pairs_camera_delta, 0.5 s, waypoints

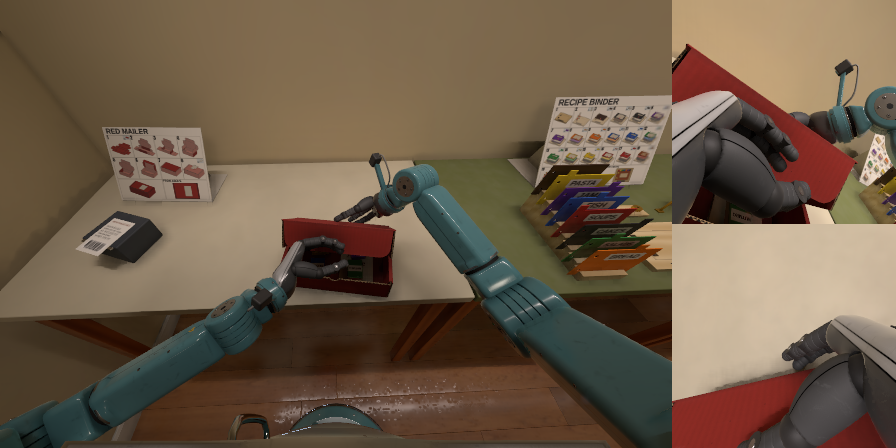R 28 -11 633, -84 42 34, 39 3 92, 91, tips 17 -4 124, 21 102 126, 4 102 126. L 8 65 481, 97 -5 22, 18 76 -63, 21, tips 15 -28 124, 21 -65 125, 5 -65 125. Base. Head 0 48. Camera 566, 0 -67 -74

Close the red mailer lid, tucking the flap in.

R: position x=+0 y=+2 z=+1 rotation rx=+1.2 ry=+0.1 rz=-0.3 grip=-1 thumb thumb_x=-4 thumb_y=+0 thumb_z=+0 index index_x=+0 index_y=+1 index_z=+0 middle middle_x=+0 middle_y=+0 middle_z=+0 | L: position x=+0 y=+4 z=+7 rotation rx=-0.3 ry=+0.0 rz=-0.1 grip=+1 thumb thumb_x=+0 thumb_y=+0 thumb_z=+0 index index_x=+0 index_y=+0 index_z=+0 middle middle_x=-1 middle_y=-2 middle_z=+0 | base forward=+0 left=+0 turn_left=+0.0 | head pan=-0.1 tilt=+0.1
